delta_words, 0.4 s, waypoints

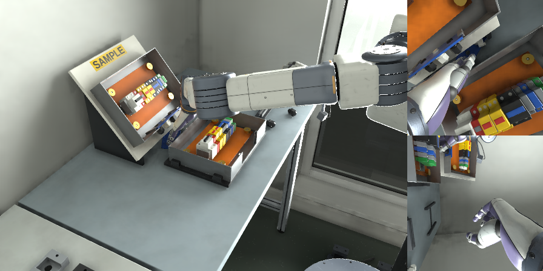R 272 646 1234, -33 37 87, -89 -43 -16, 17, tips 15 24 124, 15 69 126, 7 43 74, -10 41 66, -22 39 59. L -20 791 1072, 45 89 -11, 78 -45 -42, 30, tips 56 -104 74, 27 -144 96, 5 -153 102, -18 -145 98, -40 -121 88. Base. Camera 837, 0 59 81, 100 0 0

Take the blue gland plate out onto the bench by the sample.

R right 0 close 1t500500500i500500500m500500500l500500500 L left 2 down 3 away 1 tipnear 1 tipright 1 open 1t500500500i500500500m500500500r500500501l500498497 B500500500
